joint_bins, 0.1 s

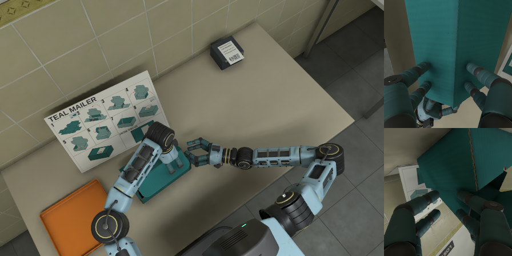R joints 22 73 -60 121 -105 -16 86, 479 -142 100, 71 70 -10, -66 71 24, 26, tips 18 -21 131, 19 21 132, -19 21 131, -19 -21 131. L joints 94 4 -84 72 97 -99 -110, 466 -41 176, -9 0 -100, 100 3 -9, 58, tips 18 37 131, 19 -37 131, -19 -37 131, -19 37 131. Torso joints 628. Base. Camera 111 98 1331, 33 -23 -92, -58 -81 -1

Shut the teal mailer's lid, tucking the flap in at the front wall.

128 128 128 128 128 128 128 59 128 128 128 128 128 128 128 128 128 128 128 128 130 132 123 141 120 136 134 133 128 128 128 128 128 128 128 128 128 128 128 128 128 128 128 128
